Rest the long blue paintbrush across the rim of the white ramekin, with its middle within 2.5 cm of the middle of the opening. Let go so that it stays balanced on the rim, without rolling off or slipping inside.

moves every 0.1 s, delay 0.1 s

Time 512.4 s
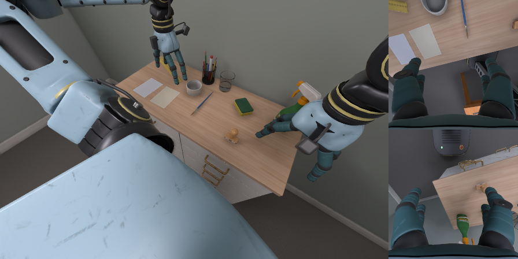C557 R556572286500600500437500578112t519434631i519566631m481566631r481434631e599527223 L478577369500600500563500422112t519566631i519434631m481434631r481566631e420516319

R500500498 L500499498
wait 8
L500500499t500499500i500501500m500501500r500499500
L503504500500498500500t500488500i500512500m500512500r500488500
L508509501500497500500i500512500m500512500
L517519503500495500500t500489500i500511500m500511500r500489500
R500499499 L525528505500494500500t500489500i500511500m500511500r500489500
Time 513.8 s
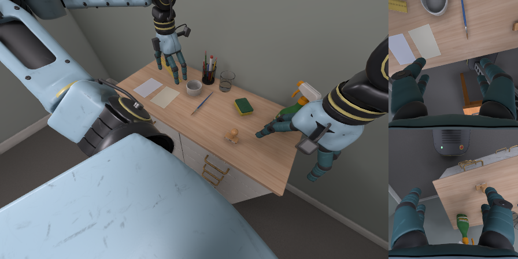C557 R556572286500600500437500578112t519434631i519566631m481566631r481434631e599528224 L481580370499600500565500424092t519554631i519445631m481445631r481555631e422517322

L532539507500494500500t500489497i500511499m500511499r500489499
L536546508501494499500t500489493i500511495m500511495r500489495
L537552507501493499500t500485485i500512488m500512488r500489488
L536554507501493499500t500485483i500516482m500516482r500484482e523540536
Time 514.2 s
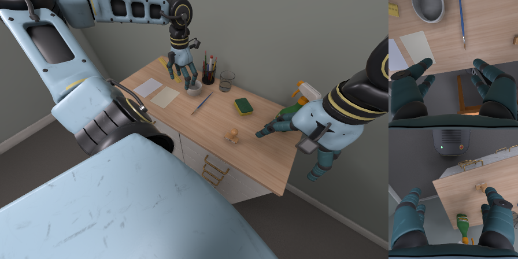C557 R556572286500600500437500578112t519434631i519566631m481566631r481434631e599527223 L492594372499600500570501429063t519538624i519459627m481459627r481541627e428525333

L533557506501493499500t500488487i500514485m500514485r500486485e525541533
L530559506501493499500t500492492i500510489m500510489r500489489e529527527
L525560505501493499500t500492496i500509493m500509493r500491493
L521559504501493499500t500491498i500508496m500508496r500492496
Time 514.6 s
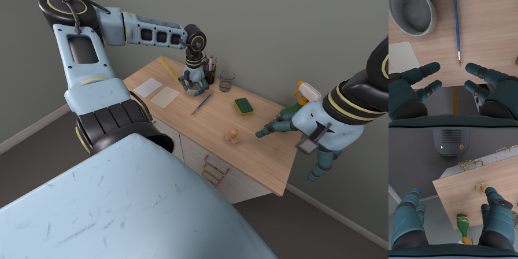C557 R556572286500600500437500578112t519434631i519566631m481566631r481434631e599527223 L502613375499600500575501434034t519524610i519474611m481474611r481526611e437534343

L516554502501494499500t500497499i500509498m500509498r500492498
L511547501501495498500t500496499i500502498m500502498r500498498
L505535500501496498500t500491495i500509493m500509493r500490493
L502523499t500497499i500504498m500504498r500496498
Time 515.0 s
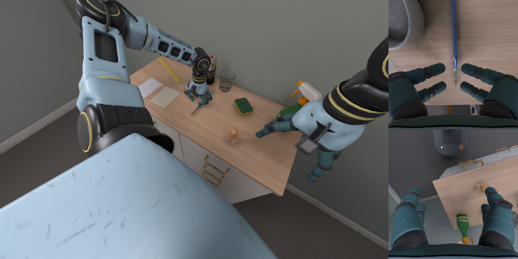C557 R556572286500600500437500578112t519434631i519566631m481566631r481434631e599527223 L506630376499600500579501439019t519516608i519481608m481481608r481519608e448534347

L501512499t500495497i500511495m500511495r500489495
Lt500504502i500498503m500498503r500502503
Lt500503502
hold
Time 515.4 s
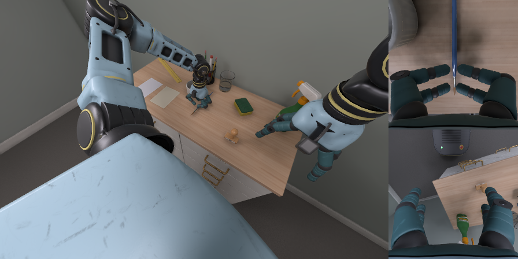C557 R556572286500600500437500578112t519434631i519566631m481566631r481434631e599527223 L507633376500600500580500440015t519516608i519485607m481485607r481515607e449535348

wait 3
L499499498
L499498497
hold
hold
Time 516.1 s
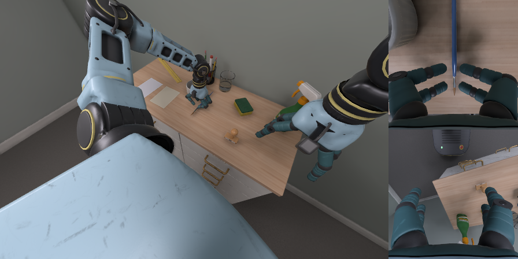C557 R556572286500600500437500578112t519434631i519566631m481566631r481434631e599527223 L506633376500600500580500440018t519517609i519483609m481483609r481517609e449535348

hold
hold
L500501499
L500503498500499500500
L501505498
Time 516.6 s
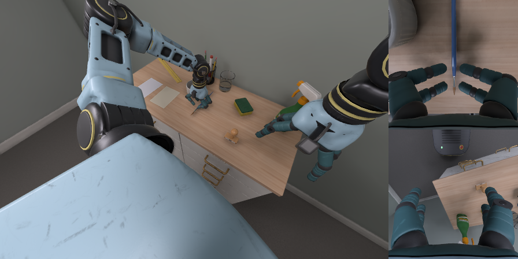C557 R556572286500600500437500578112t519434631i519566631m481566631r481434631e599527223 L506634376500600500580500440018t519517609i519483609m481483609r481517609e449535348

L501506498500498500500
L501506498
L501506498
L500505498500499500500
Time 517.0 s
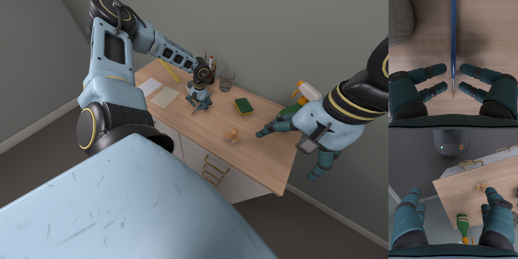C557 R556572286500600500437500578112t519434631i519566631m481566631r481434631e599527223 L507636376500600500581500442018t519517609i519483609m481482609r481517609e451535349

L500506498
L500505499
L500506499
L500506499
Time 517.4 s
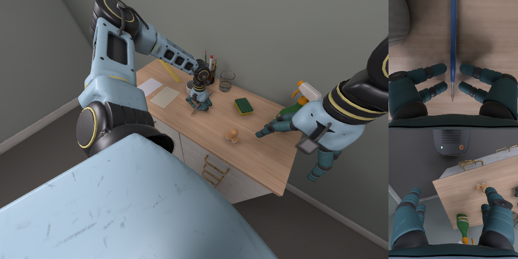C557 R556572286500600500437500578112t519434631i519566631m481566631r481434631e599527223 L507638376500600500582500442018t519517609i519483609m481482609r481517609e452536349

L500506499
L499506498
L500499499
L499499499t500501501i500500501m500500501
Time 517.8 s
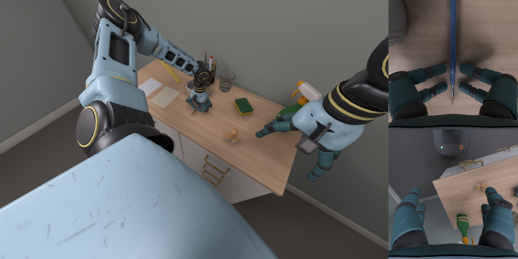C557 R556572286500600500437500578112t519434631i519566631m481566631r481434631e599527224 L507639376500600500581500442018t519517608i519483608m481483608r481517608e453536350

Lr500501501
hold
L499499498t500501501
Li500499501
Lt500496501i500504501m500504501r500495501
Lt500495500i500505500m500505500r500495500
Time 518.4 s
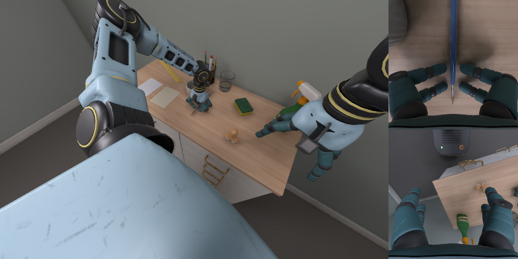C557 R556572286500600500437500578112t519434631i519566631m481566631r481434631e599527223 L507639376500600500582500442018t519517609i519483609m481483609r481518609e453536349

L499501498t500495500i500505500m500505500r500495500
Lt500495500i500505500m500505500r500495500
Lt500495500i500505500m500505500r500495500
Lt500495500i500505500m500505500r500495500
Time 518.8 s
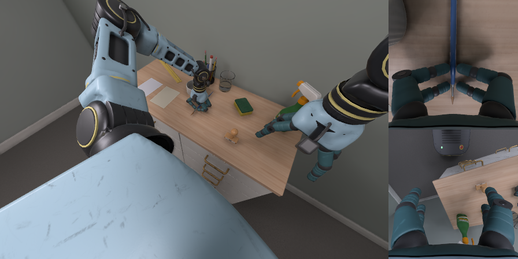C557 R556572286500600500437500578112t519434631i519566631m481566631r481434631e599527224 L507639376500600500582500442006t519511609i519489609m481489609r481511609e453536349

Lt500501500i500499500m500503500r500497500
Lt500499498i500502498m500502498r500498498
L500501499m500501498
Lt500498499
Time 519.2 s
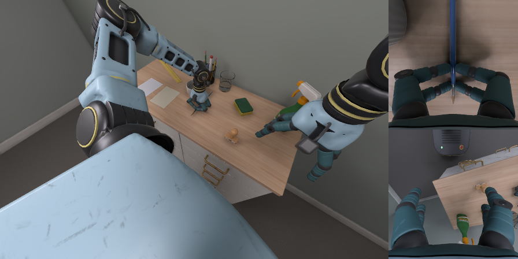C557 R556572286500600500437500578112t519434631i519566631m481566631r481434631e599527224 L507639376500600500582500442004t519510609i519489609m481491609r481509609e453536349

Lt500499500r500499499
hold
hold
L500497499
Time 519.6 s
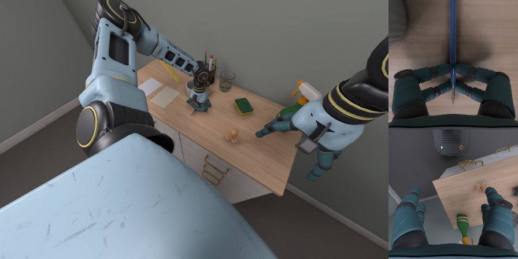C557 R556572286500600500437500578112t519434631i519566631m481566631r481434631e599527224 L507639376500600500582500442004t519510609i519490608m481490609r481510609e453536349

L500493499
L499486499500502500500
L498479500500505500500
L496472505500510500500i500501500
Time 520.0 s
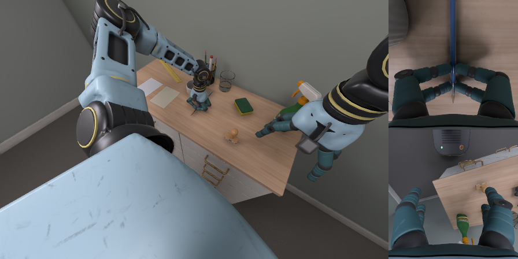C557 R556572286500600500437500578112t519434631i519566631m481566631r481434631e599527223 L507637376500600500581500441002t519509609i519491608m481491608r481509608e451535348

L493469511500515500500t500499500i500501500m500501500r500499500
L491473515500516500500t500495500i500504501m500504501r500496501
hold
L496492506t500498500i500502501m500502501r500498501
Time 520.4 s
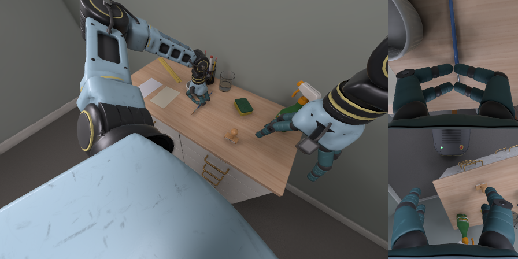C557 R556572286500600500437500578112t519434631i519566631m481566631r481434631e599527223 L505628380500600500571500430000t519506609i519493608m481493609r481507609e446535347

Lt500499499i500502499m500502499r500498499
Lt500498499i500503498r500497498
hold
L499497498
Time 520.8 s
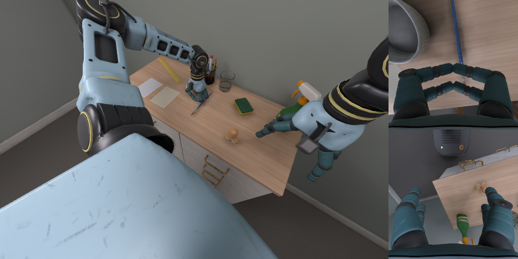C557 R556572286500600500437500578112t519434631i519566631m481566631r481434631e599527223 L504627381500600500569500428000t519506609i519493609m481493609r481506609e446535347

L499490498
L500484498m500503498
L500479498
L500479498t500499498i500502498m500502498
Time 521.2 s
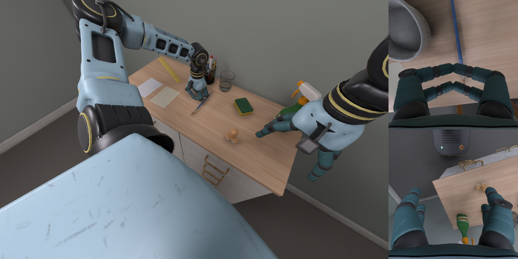C557 R556572286500600500437500578112t519434631i519566631m481566631r481434631e599527223 L504623380500600500569500428000t519506610i519493609m481494609r481506609e444534346

Lr500498498
L499492499t500499499
hold
Lm500502499
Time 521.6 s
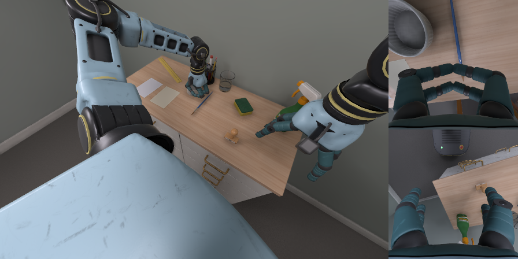C557 R556572286500600500437500578112t519434631i519566631m481566631r481434631e599527223 L504619381500600500569500428000t519506609i519493609m481493609r481506609e443534345

Lt500499499
Li500501499
L500499498t500502503i500498504m500498504r500502504
Lt500515516i500484517m500484517r500516517
Lt500537523i500460523m500460523r500540523
Lt500553517i500451518m500451518r500550518
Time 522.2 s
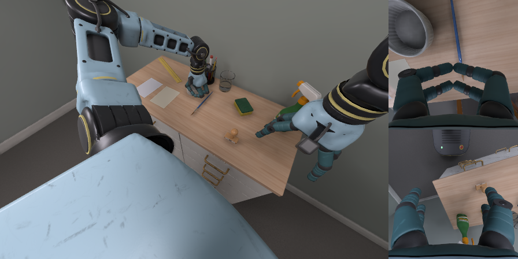C557 R556572286500600500437500578112t519434631i519566631m481566631r481434631e599527223 L504619380500600500569500428013t519515620i519485619m481486619r481514619e443534345

Lt500545506i500456507m500456507r500545507
hold
Lt500508498i500486498m500486498
hold
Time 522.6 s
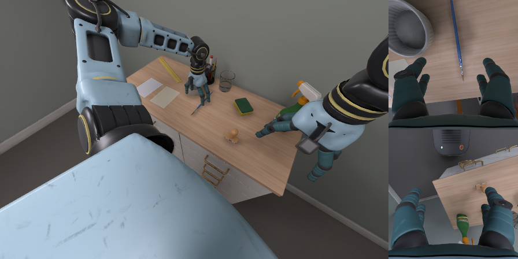C557 R556572286500600500437500578112t519434631i519566631m481566631r481434631e599527223 L504619380500600500569500428112t519566632i519438632m481438632r481563632e443534345

hold
Li500499500e500504501
Le496510501
Lt500497500i500504500m500504500r500497500e494514501
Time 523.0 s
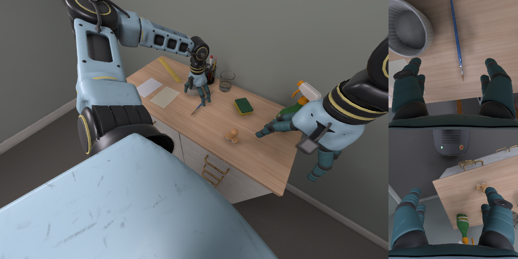C557 R556572286500600500437500578112t519434631i519566631m481566631r481434631e599527223 L504619380500600500569500428112t519566631i519434631m481434631r481565632e442535346

L499499498503499497500t500488500i500512500m500512500r500489500
L498500498507499494500t500488500
L498500497511498490500t500489499i500511499m500510499r500490499
L500501496514498488500t500489499i500511499m500510499r500491499
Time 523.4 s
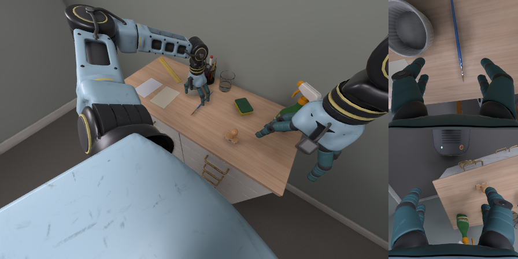C557 R556572286500600500437500578112t519434631i519566631m481566631r481434631e599527223 L504619381504600504570500428094t519554631i519444631m481444632r481556632e435543344

L503502495515498487500t500488500i500511500m500511500r500490500e466583474
L504503495516497486500t500487500i500512500m500512500r500489500
L502503496517497486500t500487500i500513500m500512500r500489500
L500503496517496486500t500488500i500512500m500512500r500489500
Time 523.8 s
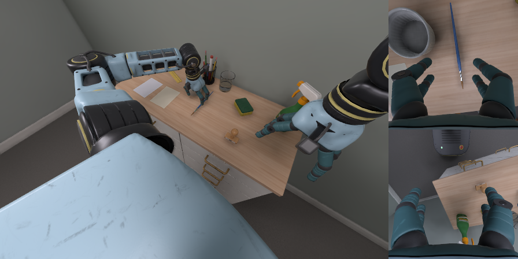C557 R556572286500600500437500578112t519434631i519566631m481566631r481434631e599527223 L506620380519596521572501430066t519539631i519457631m481457631r481544632e425569334

L500502497518496485500t500488500i500512500m500512500r500489500
L499503497518496485500t500488500i500512500m500512500r500488500
L500503497518496485500t500488500i500512500m500512500r500488500
L500503496518497485500t500495500i500512500m500512500r500488500
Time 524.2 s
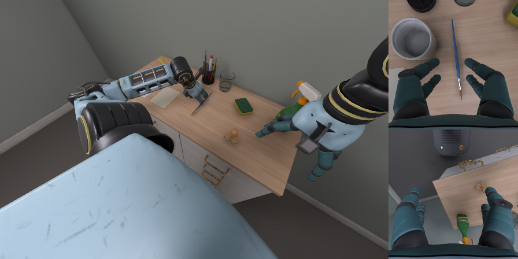C557 R556572286500600500437500578112t519434631i519566631m481566631r481434631e599527224 L506621380533585540575502434037t519524631i519471631m481470631r481531632e419582321

L501503496518497485500t500495500i500505500m500506500r500488500e492530455
L501503496518497485500i500505500m500506500r500494500e495531452
L501503497517497485500t500499500m500503499r500497499
L501503497517497485500t500497499i500506498m500506498r500496498
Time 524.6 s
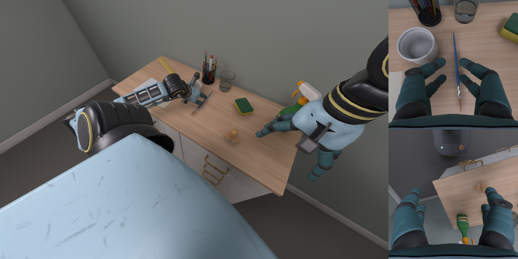C557 R556572286500600500437500578112t519434631i519566631m481566631r481434631e599527224 L507622380544569557578502437022t519518631i519480631m481480631r481520632e417591306

L502503497516497486500t500499500i500501500m500502500r500497500e515535444
L502504496516497487500t500497499i500503499m500504499r500495499e532545433
L503503496514497488500t500501501i500500501m500500501r500500501e541544432
L502503496513497489500e540533442
